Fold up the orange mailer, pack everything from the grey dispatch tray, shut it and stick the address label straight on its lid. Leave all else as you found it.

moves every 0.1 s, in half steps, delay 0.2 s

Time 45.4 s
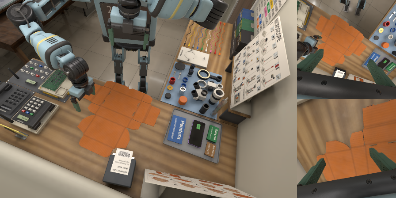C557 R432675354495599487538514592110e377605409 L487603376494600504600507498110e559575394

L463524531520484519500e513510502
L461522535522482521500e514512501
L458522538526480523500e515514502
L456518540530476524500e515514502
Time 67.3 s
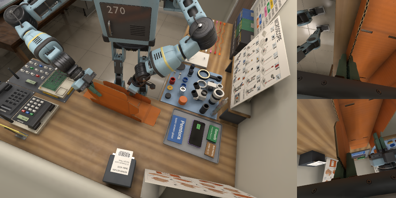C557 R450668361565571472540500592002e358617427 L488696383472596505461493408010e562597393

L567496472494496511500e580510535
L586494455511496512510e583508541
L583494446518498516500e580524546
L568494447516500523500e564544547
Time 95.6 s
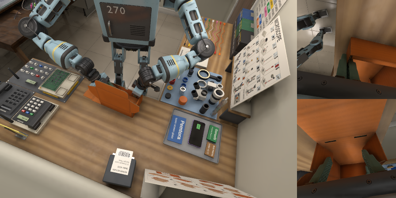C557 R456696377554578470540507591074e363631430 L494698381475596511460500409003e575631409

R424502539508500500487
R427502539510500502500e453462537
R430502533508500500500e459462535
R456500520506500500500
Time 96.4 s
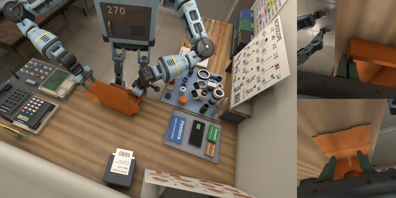C557 R432696389553581475540502591051e347620444 L494698381475596511459500409003e575631409

hold
R499498499
hold
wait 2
R462502491500502500497 L490502480
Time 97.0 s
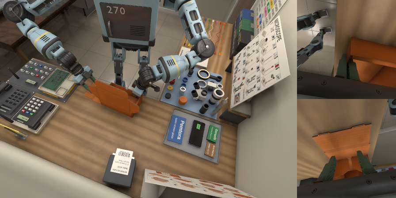C557 R432696389553581475540502591051e347620444 L494698381475596511459500409003e575631409

R423504481501502501500 L479502459
R406506474503500500496 L475502452
R412506474503500500493 L477502451
R427502479 L478502449
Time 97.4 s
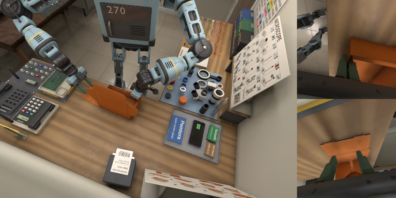C557 R422696386552581475541501591045e344618447 L491698376475596511459500409003e572631407

R444502486 L480500454
R468502491 L487500471503500506500
R489500497 L498496489505500512500
L506494497507500520500
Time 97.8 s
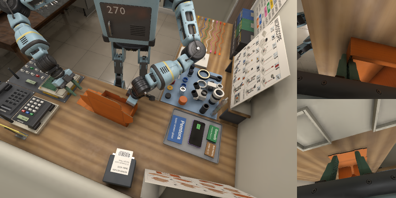C557 R407697382552582476541501591041e341615451 L487698366475596512459500409003e563631403

R503502500 L507492496510500526500
R506508497 L506494497508500517500
R512516495
R522516491
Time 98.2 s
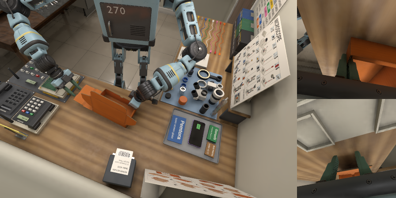C557 R407697382552582476541501591041e341615451 L488696365461590517459500409003e565632405

R530510486
R535504485
R532500485 L500502500500500500500
R520496490e509498481 L496504501496500490500
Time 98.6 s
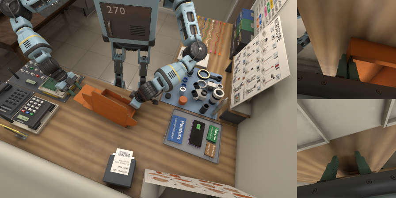C557 R412700380552582476541501591041e344617448 L488696365460590518459500409003e566633406

R510492493 L494508503491500481500
R507488496 L493510504491500478500e482484486
R510482496 L496508504492500483500
R517468492 L497506503
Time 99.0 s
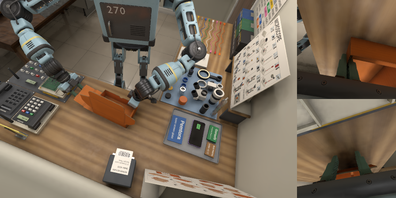C557 R416699378552582476541501591041e346617444 L487697365469594513460500408003e564632404

R526456487 L500506500
R532452485
R536454483501500501500
R536458483504500504500
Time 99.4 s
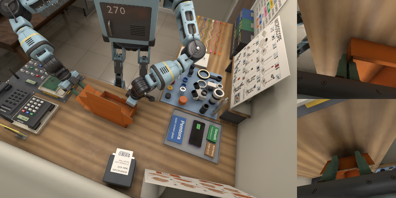C557 R421691376552582476541501591041e346616442 L487698365473596510460499408003e562630403

R538460482505500512500
R536468481508500517500 L501504501501500499500
R538474482509500519500
R539480481509500522500
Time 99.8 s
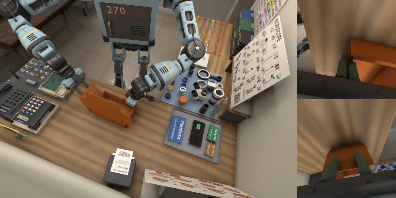C557 R429682372547585478541500591041e349613436 L487698365474596510460499408003e562630403

R538486482507500520500e548482443
R536488483506500516500
R532490485505502512500
R528492486505514509500
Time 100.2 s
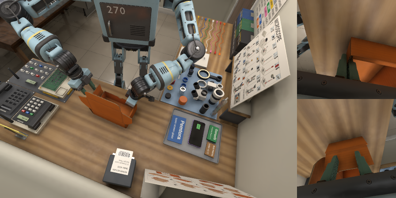C557 R437678368534593484541500591041e358610424 L487698365475596510460499408003e562630403

R526494484505530512500
R526502484503552519500e547518471
R523514484500572524507
R513526488499584528500
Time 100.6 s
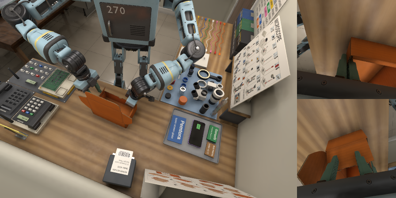C557 R443677365523596484555501583041e366608417 L487698365475596510460499408003e562630403

R505532490498588531515
R494538497506586524500
R490540504512582513500
R490544509515576502500e536530495
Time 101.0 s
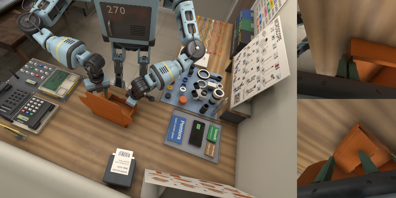C557 R446682363491598481592516536059e382614409 L487698365474596510460499408003e562630403

R497542511512568495500e521528502
R498526507506542495500
hold
R500504500500502500500
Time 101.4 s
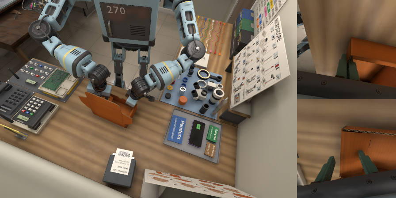C557 R444691365485599498598515485059e390620408 L487698365474596510460499408003e562630403

hold
hold
R506524503501520489490
R510544508500540479480
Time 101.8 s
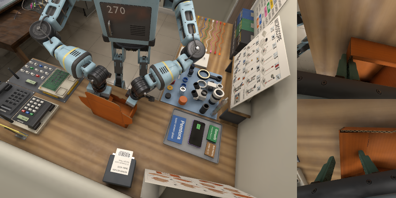C557 R444691365485599499597514482059e390621408 L487698365474596510460499408003e562630403

R504546510498536480500
R498534507498520486486
R493520507498508491500
R494508505497500497487
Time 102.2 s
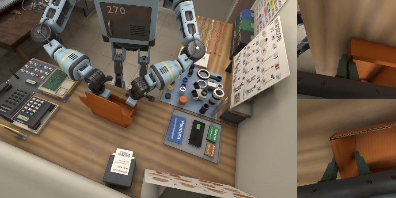C557 R445698367498600501592503460033e388626411 L487698365474596510460499408003e562630403

R490508507
R488508505501500501490
R490510507503500503490
R491510505504500504490
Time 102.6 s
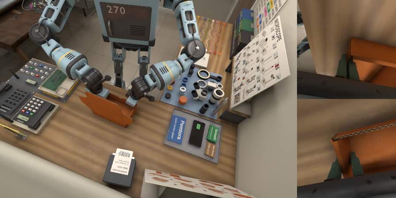C557 R444699367502600499591498458021e384628414 L487698365474596510460499408003e562630403

R493510504504500504490
R493510504504500504491
R493510504503500506491
hold
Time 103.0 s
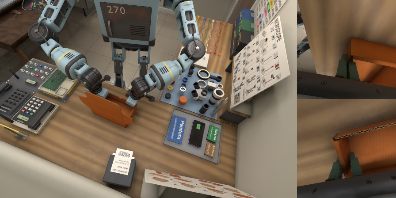C557 R444699367502600498591497458018e383628414 L487698365474596510460499408003e562630403

hold
hold
hold
hold
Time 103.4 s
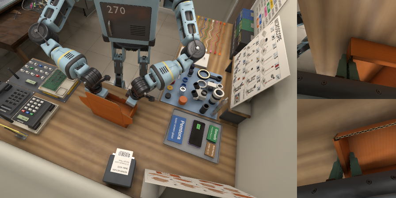C557 R443699367502600498591497458016e383628414 L487698365474596510460499408003e562630403

hold
R494502503
R494496503
R497496503504500504493
R499496501503500503494
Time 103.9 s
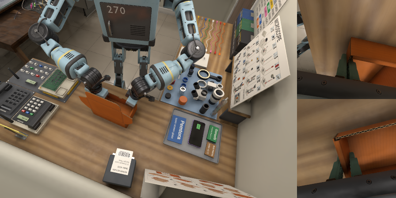C557 R443698367502600498591498458015e383628414 L487698365474596510460499408003e562630403

R500498500501500501495
hold
hold
hold
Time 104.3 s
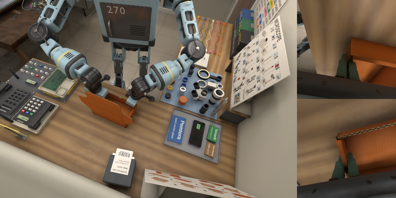C557 R443698368500600500591500458008e383627414 L487698365474596511460499408003e562630403

hold
R503498500500500500515
hold
hold
R499504501
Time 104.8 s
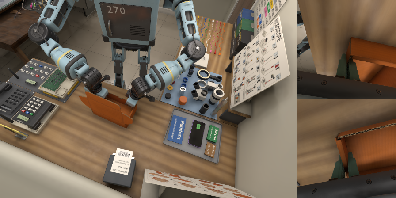C557 R443698368500600500591500458015e383627414 L487698365474596511460499408003e562630403

R494502500504482510511
R490496498510450529500e541474471
R490484495509428549513e566462457
R492470488505424563500e583460457
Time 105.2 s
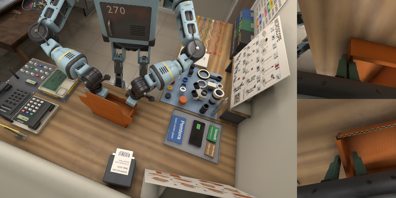C557 R442698368497600501593503463034e385627413 L487698365475596511460499408003e562630403

R495466486497426562512e575464467
R498466483490430552500e551466478
R499480484490428533500e518472487
R502492485494424517503e483474494
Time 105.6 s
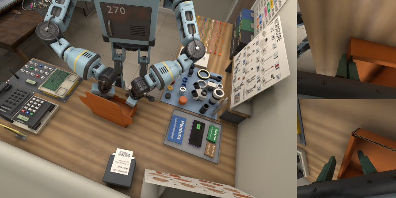C557 R441692366458590492589543516059e400618405 L487698365475596511460500408003e562630403

R503502489495426507500e465476500
R502508496497434503500
R499514501500450503500
R493522504500470503500
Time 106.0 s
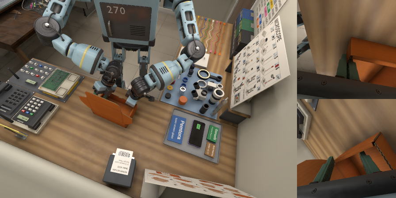C557 R442690363458581460560558555062e398612403 L487698365475596511460500408003e562630403

R491524502501480501500
R490522504503484503500
R490516501501486504500
R490516501503490503500
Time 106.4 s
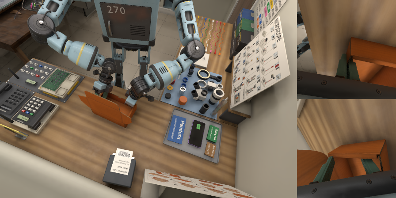C557 R443692363471580448542559569062e393611404 L486698366475596511459499409003e561630403

R489520499504494504500
R489520499506498503500
R489522499504504502500
R492516500504512502500
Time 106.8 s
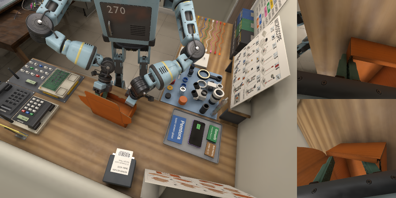C557 R444693363475580445535560572062e391611404 L486698366474596511459499409003e561630403

R496512498504516502500
R502506496503518500500
R501504499501514499500
hold
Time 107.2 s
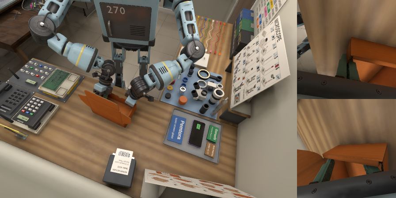C557 R443695362472582449539558572062e393613404 L486698366475596511458499409003e561630403

R500492500500506500500e504490496
R499476499499508501500
R499468496499512501500
R499474496501516499500
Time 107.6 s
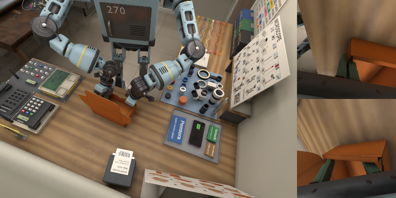C557 R444695362470582452544557569062e395613404 L486698366474596511458499409003e562630403

R502486496504514496500
hold
R500500500501502501500
hold
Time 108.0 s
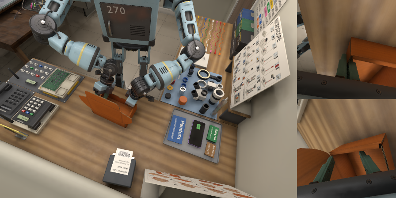C557 R444690361466583455550556566062e396611403 L487698365475596511459500409003e562630403

hold
R504510504496492504500
R507516507490482507500
R500512508491484505500
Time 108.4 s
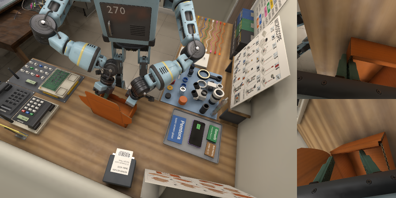C557 R444689361466583456551556565062e396611403 L487698365475596511459500409003e562630403

R490502507497488503500
R484498506500488500500
R481498506503490500500
R483500505504494502500
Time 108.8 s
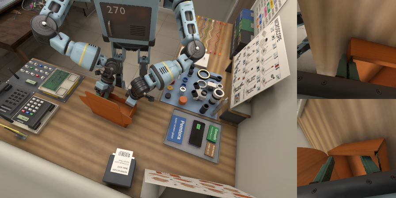C557 R444691363468579448542561567062e395611403 L487698365475596511459500409003e562630403

hold
R489502502
hold
R490502501501506504500
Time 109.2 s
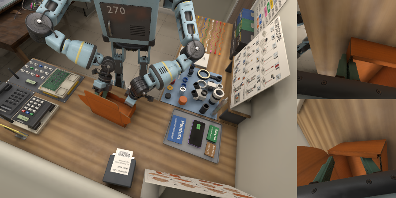C557 R443691364473580447539560570063e392610404 L485698366474596511458499409003e561630403

R493502501501532504500
R497504500504556504500e551520491
R501512501506550500500
R501518501506526497500
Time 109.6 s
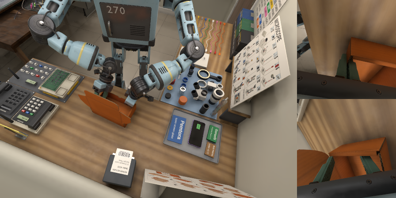C557 R443691364464580452550560563062e394611404 L486698366475596511458500409003e561630403

R494514503503496500500
R491512502501472501497
R490510504501462501500
R487512504504462502500
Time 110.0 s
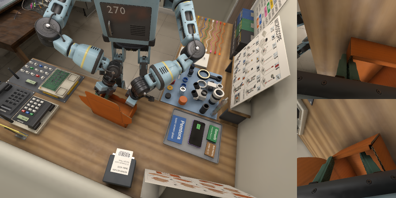C557 R443692364460581458558559557063e399614403 L487698365475596511459500409003e561630403

R486512505508468503500
R486512505508474506500e480484502
R486512505507484505500
R486512505507492505500
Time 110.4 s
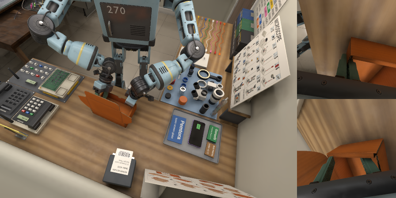C557 R443692364472581448543559568061e393612404 L486698366474596511460500409003e561630403

hold
hold
hold
R487520504507504505500
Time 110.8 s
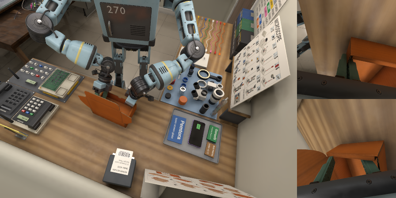C557 R443692364474581447540559570061e391610404 L486698366474596511460500409003e561630403

R487526504505512506500
R490528504506514503500
R493528501508512500500
R497530500510510499500
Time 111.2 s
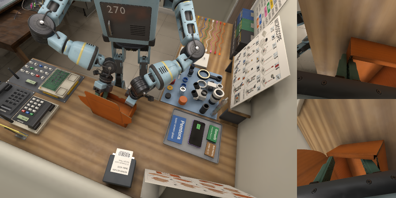C557 R443692363470580447542561568062e393611404 L486698366474596511459499409003e561630403

R501530499510508496500
hold
L506504495501500499500
hold
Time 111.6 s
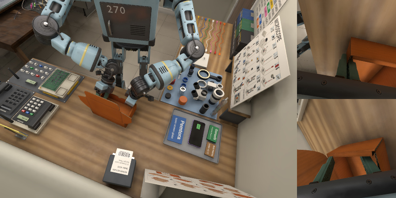C557 R444692363465579450545561565062e397612403 L486698366474596511459499409003e561630403

hold
R503530500510496493500
R506530497510494493500
R506530497509492492500
R507528496
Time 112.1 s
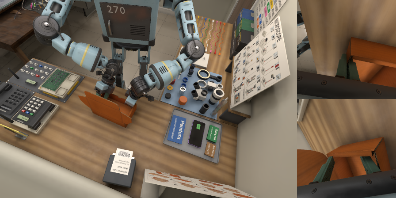C557 R444692363464579450545562565063e397613403 L486698366474596511459499409003e561630403

R510528496510492491500
hold
hold
L503504497
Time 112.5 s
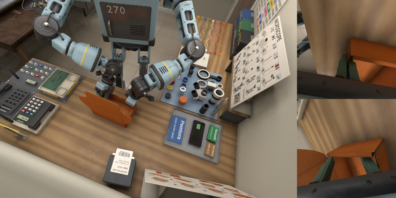C557 R444692363465578448543562565063e397613403 L486698366474596511460499408003e561630403

R503526500510496493500
R496516504
R485504508507498493500
R481502512506496495500
R478502512504494496500
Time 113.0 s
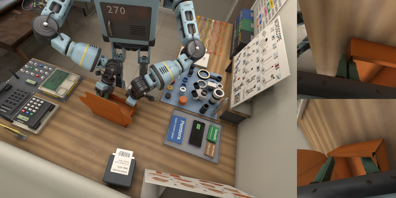C557 R444692363466579449543561566061e397612403 L487698365474596511460500408003e562630403

R478502509504494499500
R481506506504496502500
R484514503506496503500
R487520504507496505500
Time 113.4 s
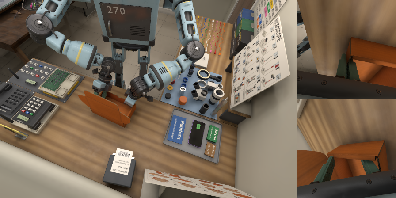C557 R442691364471580448543560568060e392611404 L485698366474596512458500409003e561630403

R487520504507496505500
hold
hold
R489522502
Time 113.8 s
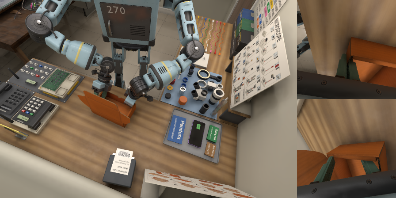C557 R442692364473581448542559569061e391611405 L485698366474596511458499409003e561630403

R493526501
R496528498506504503500
R499528499507510502500e519510497
R503526497508510500500
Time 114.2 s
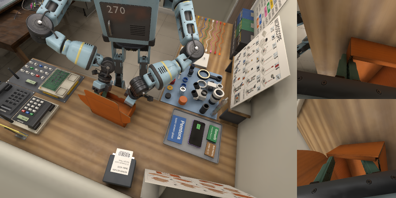C557 R442692364471580448542559569061e391612405 L485698366474596511458499409003e561630403

R506526495509508498500
hold
R500526500
hold
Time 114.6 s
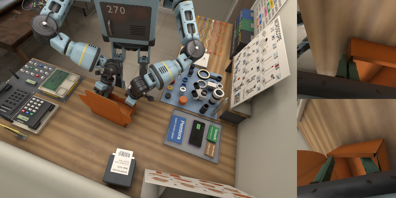C557 R443693363466580450545560565062e396612404 L486698366474596511459499409003e561630403

hold
R499508499507498496500 L507504496501498499521
R500494497 L507500496501498499523
R503484494507506493500 L499468499501500499500
R505476493509510489500 L493434501499502499506
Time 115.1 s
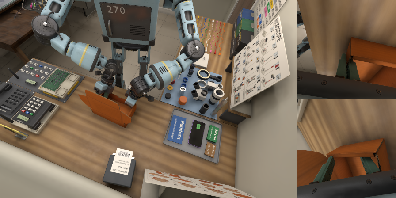C557 R443693363465580450545561566061e396612403 L486698366475596511459500409009e561630403

R503466503524492481500 L504428502495502488500
R501456510537472469495 L527438500493500480508
R499448514537462461500 L558462507494492481500
R498450518532460455496 L588488520497482484509
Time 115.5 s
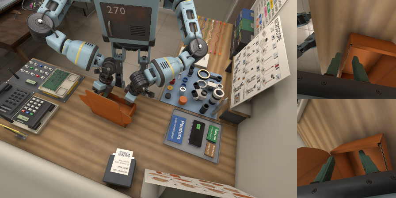C557 R444687363471586459549550571060e392608404 L487687365478597509459499409030e563625401

R494452527521462449500 L605500526498478486500e582484528
R488450532513464443495 L606498525498478489508
R481452536509466441500 L604498525498480489500
R480454534506468441500e415508579 L601498525498480489505
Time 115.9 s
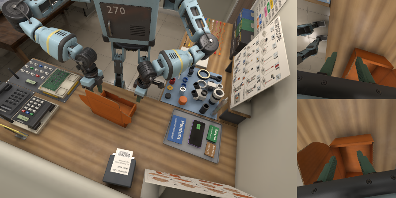C557 R443676366511596476537518591051e370602412 L504681369490599503469500405047e576620404

R486462529504472448500e440512565 L585498520498482489500
R491470519503478459500 L566500516500486492500
R494484511503488476500 L538502509
R498498504502496493497 L511502503500498497500
